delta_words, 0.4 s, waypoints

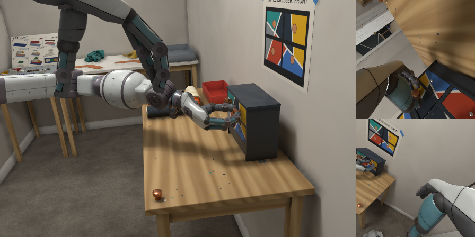R -111 122 458, 0 100 0, 99 0 10, 119, tips 21 -14 152, 30 130 154, 6 130 155. L 151 384 950, 99 1 12, -11 -30 95, 26, tips 23 -33 153, 34 -77 154, 8 -81 154. Base. Camera 536, -3 38 93, 100 7 0

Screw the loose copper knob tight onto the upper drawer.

R right 1 down 1 tipaway 0t500500500 L left 1 down 2 away 1 tipnear 37 tipright 5 open 5t498500500i499494501m501498500 B500500500
